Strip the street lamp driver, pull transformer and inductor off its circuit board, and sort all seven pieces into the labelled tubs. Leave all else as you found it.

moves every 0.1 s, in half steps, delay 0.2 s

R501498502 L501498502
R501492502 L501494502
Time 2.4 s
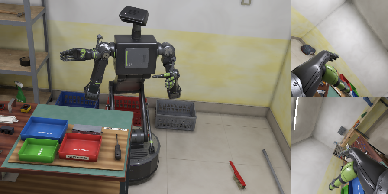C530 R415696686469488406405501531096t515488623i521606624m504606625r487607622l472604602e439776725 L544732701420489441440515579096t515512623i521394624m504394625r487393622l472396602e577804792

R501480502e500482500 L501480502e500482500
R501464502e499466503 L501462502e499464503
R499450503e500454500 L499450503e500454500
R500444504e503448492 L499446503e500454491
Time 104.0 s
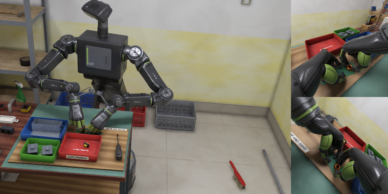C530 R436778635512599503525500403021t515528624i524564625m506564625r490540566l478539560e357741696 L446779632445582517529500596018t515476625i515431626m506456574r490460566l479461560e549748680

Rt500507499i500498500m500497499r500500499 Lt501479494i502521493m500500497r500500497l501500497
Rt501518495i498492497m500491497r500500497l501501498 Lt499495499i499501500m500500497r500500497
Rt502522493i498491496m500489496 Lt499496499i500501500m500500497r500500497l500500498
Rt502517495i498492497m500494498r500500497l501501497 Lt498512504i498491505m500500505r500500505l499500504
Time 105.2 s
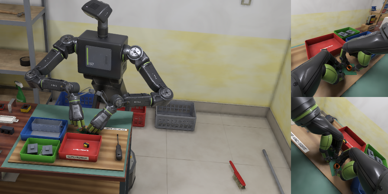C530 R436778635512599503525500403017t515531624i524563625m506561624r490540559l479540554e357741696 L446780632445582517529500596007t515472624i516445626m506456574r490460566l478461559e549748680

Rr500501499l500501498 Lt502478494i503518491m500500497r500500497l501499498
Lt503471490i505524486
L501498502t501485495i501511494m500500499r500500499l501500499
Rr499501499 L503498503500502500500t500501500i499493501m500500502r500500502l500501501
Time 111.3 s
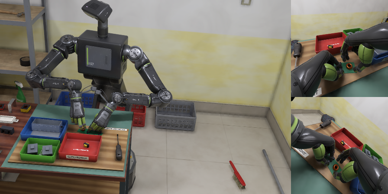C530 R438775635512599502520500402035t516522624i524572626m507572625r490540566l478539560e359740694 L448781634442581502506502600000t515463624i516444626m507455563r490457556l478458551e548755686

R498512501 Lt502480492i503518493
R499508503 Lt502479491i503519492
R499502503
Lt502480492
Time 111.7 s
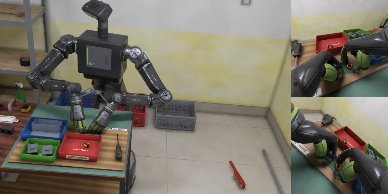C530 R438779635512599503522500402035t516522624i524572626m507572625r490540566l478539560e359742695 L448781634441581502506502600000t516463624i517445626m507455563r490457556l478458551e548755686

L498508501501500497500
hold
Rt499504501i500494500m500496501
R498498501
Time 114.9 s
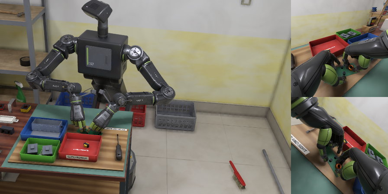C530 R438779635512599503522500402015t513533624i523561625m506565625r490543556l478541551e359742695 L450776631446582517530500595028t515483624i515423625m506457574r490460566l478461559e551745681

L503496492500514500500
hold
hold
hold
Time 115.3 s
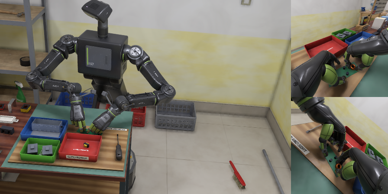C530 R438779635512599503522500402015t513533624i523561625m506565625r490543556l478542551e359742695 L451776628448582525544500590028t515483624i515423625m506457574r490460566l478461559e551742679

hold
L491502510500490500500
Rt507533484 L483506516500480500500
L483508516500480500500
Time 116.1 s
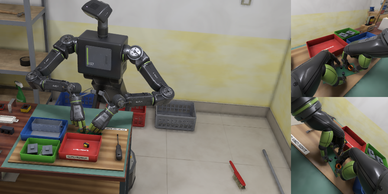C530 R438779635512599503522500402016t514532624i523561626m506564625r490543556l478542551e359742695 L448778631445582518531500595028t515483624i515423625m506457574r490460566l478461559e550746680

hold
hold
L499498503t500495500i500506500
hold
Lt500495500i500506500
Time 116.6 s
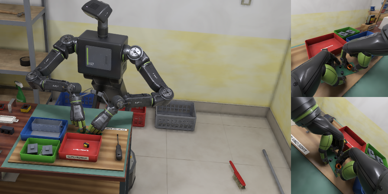C530 R438779635512599503522500402016t514532624i523561626m506564625r490543556l478542551e359742695 L447780631445582518531500595026t515482625i515424625m506457574r490460566l478461559e549747681

Lt500495500i500501500
Lt500496500
Lt500496500
Lt500499500i500503500
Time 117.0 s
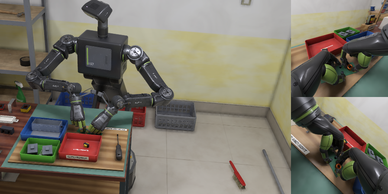C530 R438779635512599503522500402016t514532624i523561625m506564625r490543556l478542551e359742695 L447780631445582518531500595020t515477625i515427626m506457574r490460566l478461559e549747681

Lt501489497i502514497m500500499r500500499l501500499
Lt502479493i503524493m500500497r500500497l501500497
Lt502472490i504530490
L499502503m500500497r500500497
L499512503t503473491m500500497r500500497l500500498
L499516503m500500497l500500498
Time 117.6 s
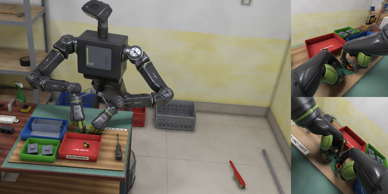C530 R438779635512599503522500402016t514532624i523561625m506564625r490543556l478542551e359742695 L447780631445582518531500595015t515474624i514430625m507457571r491460563l479461557e549747681

Lm500500497r500500497l500500498
R498494501 Lm500500497r500500497l500499498
R498490501
R498484501 Lt501472491m500500497r499499498l500499498
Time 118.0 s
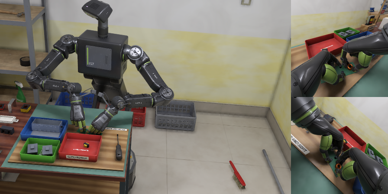C530 R438779635512599502522500402016t514532624i523561625m506564625r490543556l478542551e359742695 L447781631445581517531501595016t516474624i514430625m507457567r491460560l479460554e549748681

R501478502
R501472502
R501466502 Lt501472490i505527491m500499499r500499499l500499498
R496478502
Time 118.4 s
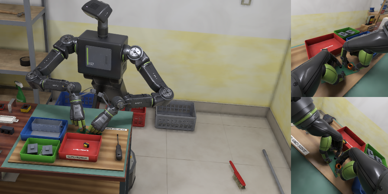C530 R438777635512599502522500402016t514532624i523561625m506564625r490543556l478542551e359741695 L447781631445581517531501595016t516474624i514431625m507457564r490459557l478459552e549748681

R498488501
Lt499473490m500499499r500499499
hold
hold
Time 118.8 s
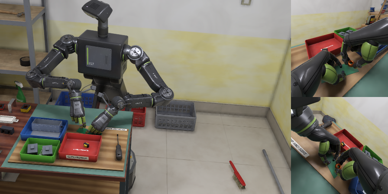C530 R438773635512599502522500402016t514532624i523561625m506564625r490543556l478542551e359739694 L447781631445581517531501595016t517474624i516430625m507456563r490458557l478458551e549748681

R497464497 L498502505
R496432486500498500500 L500496504
R494440457498488501500e509456476 L500496504501500497500
R493472429501478502500 L499496503
R490492411500474500500
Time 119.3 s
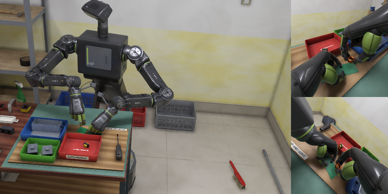C530 R438766634512599503523500403016t514532624i523561625m506564625r490543556l478542551e359736692 L447781631445582518531500595016t516474624i516430625m507455563r490458556l478458551e549748681

R489498404499472498500
R488502407499472498500 Lt503473491r500499500
R488502412499474498500t507533485m499482491
R491512428497480499500
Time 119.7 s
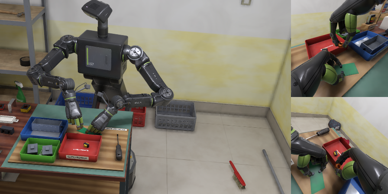C530 R436763616511599505540501408016t514532624i523561625m506564625r490543556l478542551e365730687 L447780631446582518530499595016t514474624i517430625m507455563r490458556l478458551e549748681

R494526450498486501500 Lt503481495i501521494
R496538476 Lt502489498i500513497
R497546493
R496552502497500499500t503533485i498480492m499484493 Lt502487497
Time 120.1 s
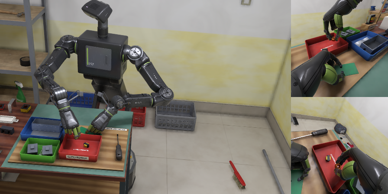C530 R434766600510599507553501415015t517532624i523562626m506563625r490543556l478542551e378727682 L447780631446582518530499595016t514474624i516430625m507455563r490457556l478458551e549748681

R497550503
R499530503
hold
hold
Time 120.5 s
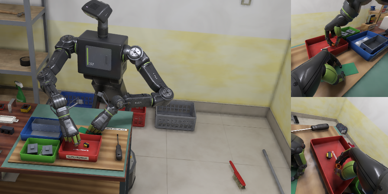C530 R434777598510599506554500416015t517532624i525561625m506563625r490543556l478542551e380732683 L447780631446582518531499595017t515475624i515430625m507455563r490457556l478458551e549748681

Rt502533485i495482493
R497498503
hold
Rt501518494i499490497m500492497
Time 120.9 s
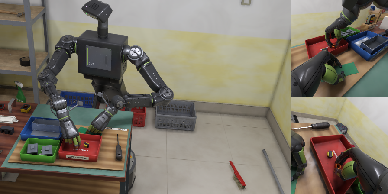C530 R434778598510599506554500416015t517532624i524561626m506563625r490543556l478542551e380733683 L447780631446582518531499595017t515475624i515430625m507455563r490457556l478458551e549748681

Rt501500500i501499500m500499500
Rt500498500i501502500m500502500
Rt501496500i500504500m500504500
Rt500490499i500511499m500511499r500499502l500499501
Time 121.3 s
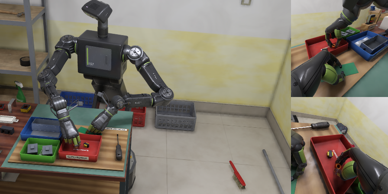C530 R434778598510599506554500416017t516531624i525562626m505564625r490543556l478542551e380733683 L447780631446582518531499595017t515475624i515430625m507455563r490457556l478458551e549748681

Rt499489500i499511499m501511500r500497504l501498505
Rt499493500i499507500m501505500r500499505l500499503
Rt499498500r500499503l501498505
Rt499501500i500499500m500498500r500501504l501499504
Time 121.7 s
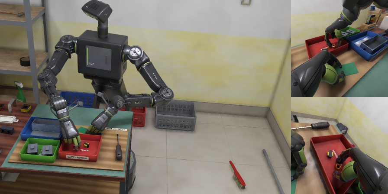C530 R434778598510599506554500416035t516522624i525571625m506573625r490542558l478541553e380733683 L447780631446582518531499595017t515475624i515430625m507455563r490457556l478458551e549748681

hold
Rr500500503
Rr500500502l500500501
R499476503 L499474503
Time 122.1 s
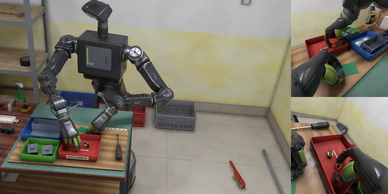C530 R434778598510599506554500416038t515520624i524573625m506573625r490542563l479539558e380733683 L447780631446582518531499595017t515475624i515430625m507455563r490457556l478458551e549748681

R499436503r500499501l500500501 L498434501e503470481
R488414507499502498500r500499501e474458496 L496414486500498500500t503485497i502514497
R472420521499508494500 L494426466500492500500t503487497i502512497
R449442533499514487500r500500501 L487454440500486500500
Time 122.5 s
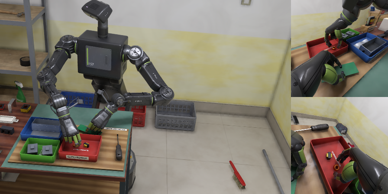C530 R434772598510599506554500416038t515521624i524573625m506573625r490541565l478539559e380730682 L447774631446582518530500595017t515475624i515430625m507455563r490457556l478458551e550745679

R428460546497518482500r500500501 L481478417500482500500t501487497i501513497
R417474555495522478500 L479492402499480498500
R414476559495522478500 L482496397497478499500t500486496i501514496
R414476559497522477500 L482496397498476501500t501483495i503517495
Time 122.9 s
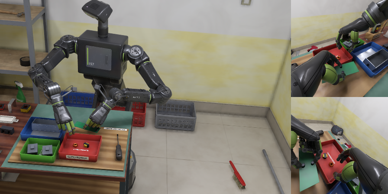C530 R425759604519598503546494411038t515521624i524573625m506573625r490541566l479539560e364728687 L445764618444582513522499598017t517475624i515430625m507455563r490457556l478458551e543741672

R417476560497522477500 L484496398498476501500t501480494i503520494
R419476559497522477500 L486504412497480499500t502477493i504522494e440488472
R418476557495522478500 L489518435497486499500t502475492i504524493
R437482545497518482500 L494532461498490501500t502472490i505527491
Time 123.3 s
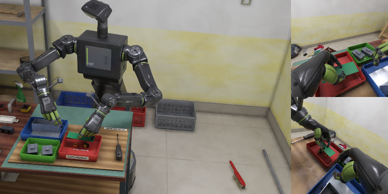C530 R407754616534594495528484405038t515521624i524573625m506573625r490540566l479539560e343734704 L441763596443582504506499600017t516475624i515430625m507455563r490457556l478458551e530741665

R469492524 L500546485
R496496506 L504556498
L504560500t502481495i501520494
L503544501t502489498i499513497
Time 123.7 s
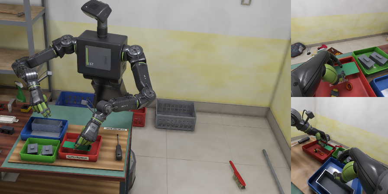C530 R394751625544589487514479403038t515521624i524573625m506573625r490540566l479539560e333736718 L439770586443582500499499600016t516474624i517430625m507455563r490457556l478458551e523741663

L500520504
Lt502487497i501512497
hold
hold
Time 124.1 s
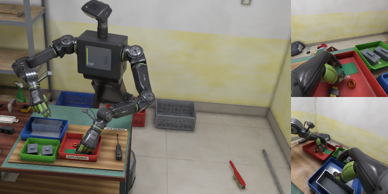C530 R395751625544589488515479403038t515521624i524573625m506573625r490540566l479539560e333735718 L440779586442582499498500600017t516475625i515430625m507455563r490457556l478458551e522746665

hold
hold
R504498500 L503498501
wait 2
L503498501
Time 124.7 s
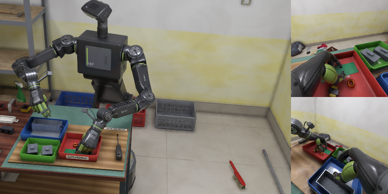C530 R395751625544589488515479403038t515521624i524573625m506573625r490540566l479539560e333735718 L440779586443582499498500600017t516475624i515430625m507455563r490457556l478458551e522746665

hold
Lt500490498i501509498
Lt500497499i500503499
Lt500501500i500499500
Lt500503500i500497500
Lt500505500i500495500
Lt499507500i500494500m500501505r500502503l500502504
Lt499505500i500498500m500501506r500502506l500501503
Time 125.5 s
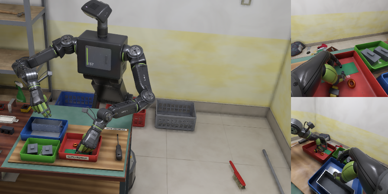C530 R395751624544589488515479403038t515521624i524573625m506573625r490540566l479539560e333736718 L440779586443582499498500600020t516477624i515428625m507455563r490457556l478458551e522746665

Lt499502500m500500506r500501504l501502506
Lm500500506r500500502l501501503
Lm500500505r500500502l500500502
Lm500501504l500500502
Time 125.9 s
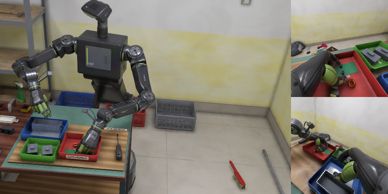C530 R395751624544589488515479403038t515521624i524573625m506573625r490540566l479539560e333736718 L440779586443582499498500600027t515482624i515424625m507456569r490459561l479460555e522746665

Lr500500502
L501490502r500500502
L501456502r500500502l500500502
L504422505r500500502
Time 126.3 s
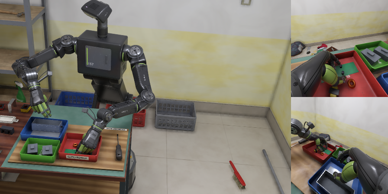C530 R395751624544589488515479403038t515521624i524573625m506573625r490540566l479539560e333736718 L440779586443582499498500600027t515482624i515424625m507457574r490459563l478461558e522746665

L512414517499500498500e521464489
Re497494499 L521426532497500497500r500501501e536470498
L532446554493502494500r500501501
L544462571491502493500
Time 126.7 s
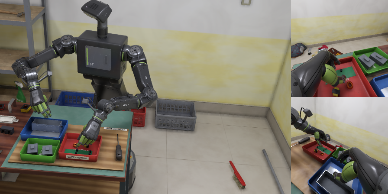C530 R395751624544589488515479403038t515521624i524573625m506573625r490540566l479539560e333736718 L441765588443582499498500600027t515482624i515424625m507457574r490459565l478461559e525741663

L549472579491502493500
L551474583491502493500
L551474583491504493500
L551474583491504493500e567482539
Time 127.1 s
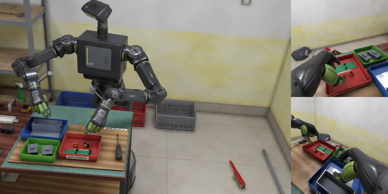C530 R395751625544589488515479403038t515521624i524573625m506573625r490540566l479539560e332735718 L452756604448585492499509600026t515482624i515424625m507457574r490460566l478461559e542739670

L549476583492502492500e565476539
L548476580492502492500
L529484551494502496500
L511494519
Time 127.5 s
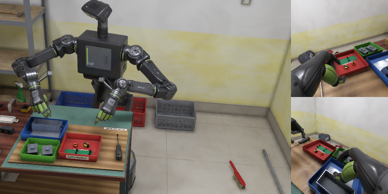C530 R395751625544589488515479403038t515521624i524573625m506573625r490540566l479539560e333735718 L461752619452587487501515599026t515482624i515424625m507457574r490460566l478461559e552735676

hold
hold
hold
L499498503
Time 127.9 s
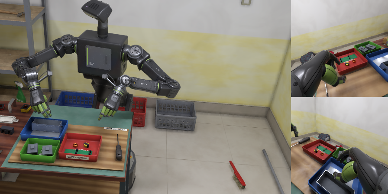C530 R395751624544589488515479403038t515521624i524573625m506573625r490540566l479539560e333735718 L464751623453587486502517598026t515482624i515424625m507457574r490460566l478461559e557734680

hold
hold
hold
hold
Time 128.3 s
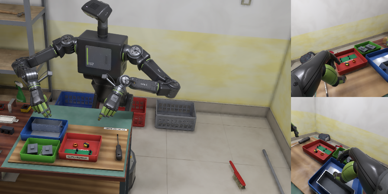C530 R395751625544589488515479403038t515521624i524573625m506573625r490540566l479539560e333735718 L464751623453587486502517598026t515482624i515424625m507457574r490460566l478461559e557734680

hold
hold
hold
hold
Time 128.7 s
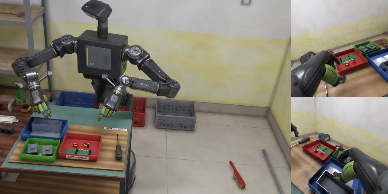C530 R395751624544589488515479403038t515521624i524573625m506573625r490540566l479539560e333735718 L464751623453587486502517598026t515482624i515424625m507457574r490460566l478461559e557734680

hold
hold
hold
hold
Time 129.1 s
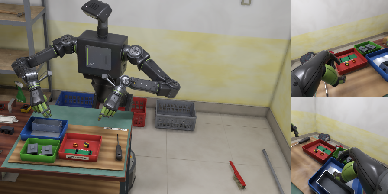C530 R395751624544589488515479403038t515521624i524573625m506573625r490540566l479539560e333735718 L464751623453587486502517598026t515482624i515424625m507457574r490460566l478461559e557734680

done
